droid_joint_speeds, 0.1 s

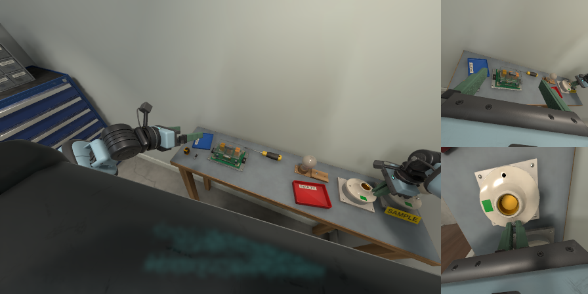R joints 76 49 -88 47 -91 71 -89, 515 -521 64, -1 0 -100, 100 -6 -1, 8. L joints 8 56 -8 140 38 -52 -136, 418 246 280, 80 -39 -44, -30 -91 27, 110. Torso joints 519. Base. Camera 83 22 640, 63 19 -75, 29 -96 0

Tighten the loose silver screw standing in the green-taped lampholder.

[-0.03, 0.01, 0.05, 0.02, -0.02, 0.01, 2.10, 1.00, 0.01, 0.00, -0.01, -0.01, 0.00, 0.00, 0.00, 0.00, 0.000, 0.000, 0.000, 0.00]
